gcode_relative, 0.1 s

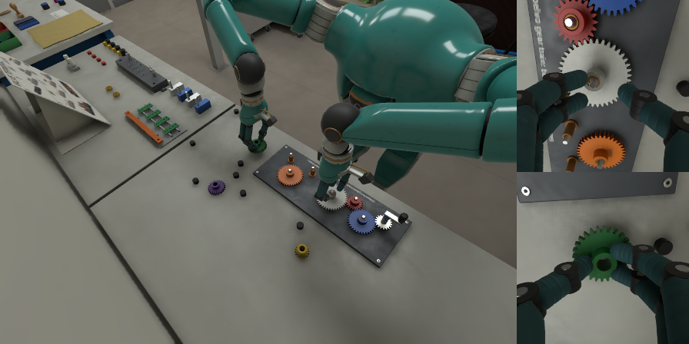R 439 -159 52, 5 1 -100, 99 11 5, 14, tips 0 -17 145, 12 15 146, -12 15 147. L 420 119 66, -6 0 -100, 99 14 -6, 26, tips 0 22 146, 12 -21 147, -12 -21 147. Base. Camera 747 326 639, -32 -52 -79, -77 62 -10

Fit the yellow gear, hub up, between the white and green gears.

T1 G91 G1 X-5.3 Y17.3 Z9.5 A0.0 B0.2 C-0.2 S0.0
T2 G91 G1 X19.7 Y6.3 Z3.3 A0.0 B0.0 C-2.1 S26.9
